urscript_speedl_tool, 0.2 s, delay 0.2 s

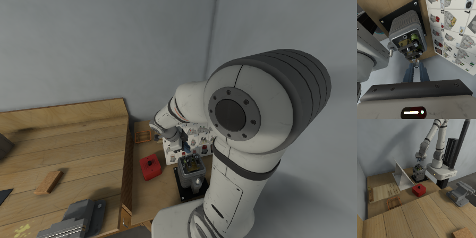R 47 501 365, 53 85 5, 3 -7 100, 14. Base. Camera 785, 0 64 77, 100 0 0

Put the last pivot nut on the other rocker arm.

speedl(in_tool([0.022, -0.008, 0.033, -0.02, -0.01, -0.03]), a=5)
rq_move(254)
set_base([0.000, 0.000, 0.00])
